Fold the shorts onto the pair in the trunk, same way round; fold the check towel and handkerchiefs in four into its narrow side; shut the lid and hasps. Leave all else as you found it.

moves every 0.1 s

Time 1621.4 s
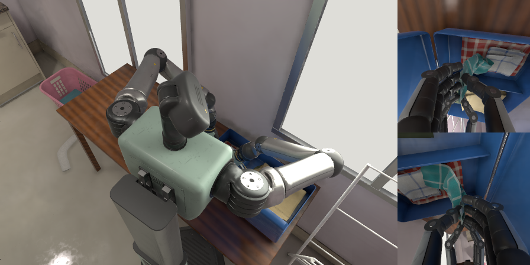C553 R530820442454586524434485427000t500490646i523506645m500507649r477504644e608718380 L513820458506597475567515573000t500505644i523489647m500491650r477490647e454703494

R493511491498500501500 L493512491
R493511491498500501500 L493511491499500501500
R492510492498500501500 L492511491498500502500
R492511492498500502500 L492512492498500502500
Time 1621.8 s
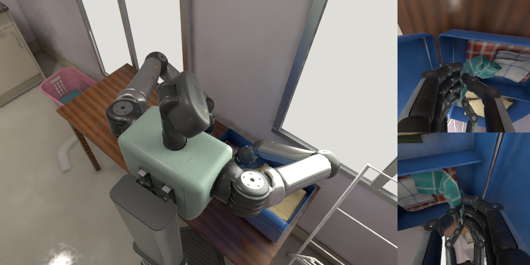C553 R527825439453586521434482427000t500490646i523506645m500507649r477504644e606722380 L510825454503596473566518573000t500505644i523489647m500491650r477490647e454707494

R493510492 L493511493
R494509493499500501500 L494509493499500501500
R495507494498500501500 L495507494499500501500
R497505495 L496506495499500501500
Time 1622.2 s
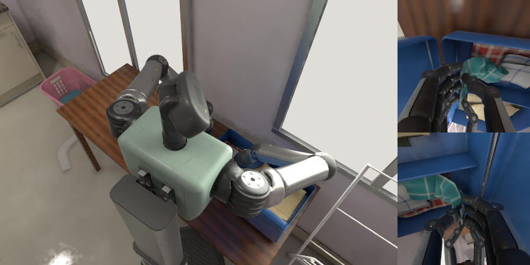C553 R524830436451585519434478428000t500490646i523506645m500507649r477504644e605725380 L507830451501596471566521572000t500505644i523489647m500491650r477490647e455710493

R497504496 L497504497499500501500
R498503497499500500500 L498503498
R499501498
R499500499
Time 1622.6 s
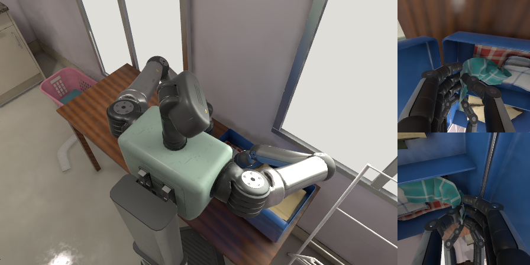C553 R523831435451585518434477428000t500490646i523506645m500507649r477504644e605726380 L507831450500595470566522572000t500505644i523489647m500491650r477490647e455712493

L499499499
hold
hold
hold
R500499499
hold
hold
R500500499
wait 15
R500497500501500500500 L500497500
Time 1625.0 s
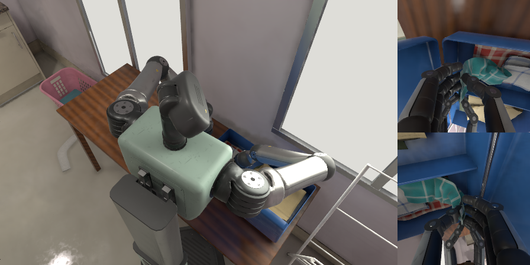C553 R524831435451585518434477428000t500490646i523506645m500507649r477504644e604726380 L507831450501595470566522572000t500505644i523489647m500491650r477490647e455712493

R501494501 L500495500
R501492501501500499500 L501492501501500499500
R502490501501500499500 L502490502
R503488503501500499500 L502487503501500499500
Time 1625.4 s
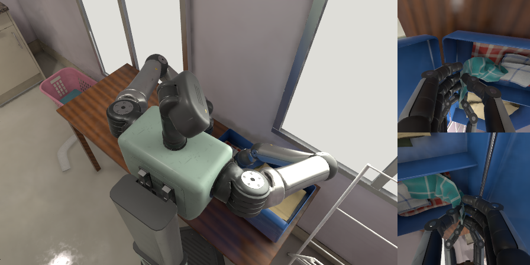C553 R525828436452585519434479428000t500490646i523506645m500507649r477504644e606725380 L508827451502596471566521572000t500505644i523489647m500491650r477490647e454710493

R504485505502500499500 L503485504501500499500
R504482506502500499500e504487501 L505482506502500499500
R506481506502500499500e504485501 L506479506502500498500
R507479507503500499500 L506478507502500498500
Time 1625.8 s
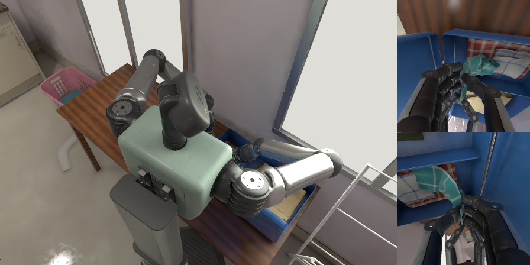C553 R527820439453586522434483427000t500490646i523506645m500507649r477504644e607719380 L510819454504596473566517573000t500505644i523489647m500491650r477490647e453704494

R507479507503500499500 L506478508502500498500
R508479508502500498500 L508477509502500498500e500481501
R508479509502500498500 L508477509503500499500e503482501
R509478510504500499500 L509475509504500499500e502482501
